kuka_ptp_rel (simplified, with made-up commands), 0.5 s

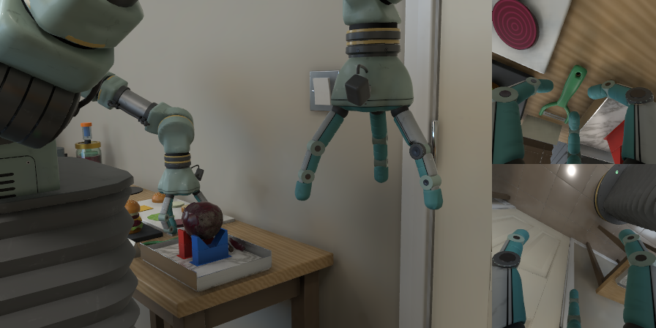R joints -26 131 20 118 -82 76 106, 398 -347 251, 0 0 -100, 0 100 0, 142, tips 0 -82 147, 71 41 147, -71 41 147. L joints 98 44 -125 97 -107 71 -4, 503 289 31, 0 0 -100, 83 -56 0, 53, tips 0 31 133, 37 -21 140, -26 -15 132. Torso joints 358. Base. Camera -84 -739 386, 60 78 -17, 79 -61 -3

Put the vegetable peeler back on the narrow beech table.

R: PTP_REL {A1 -0.13, A2 0.08, A3 0.08, A4 -0.09, A5 0.04, A6 -0.02, A7 0.00}
L: PTP_REL {A1 13.83, A2 6.02, A3 -1.24, A4 14.23, A5 1.01, A6 8.94, A7 2.02}
L: GRIP(46.8)
L: SET_thumb({thumb_x 0.0, thumb_y 0.4, thumb_z 1.1})
L: SET_index({index_x -6.8, index_y 3.7, index_z -5.6})
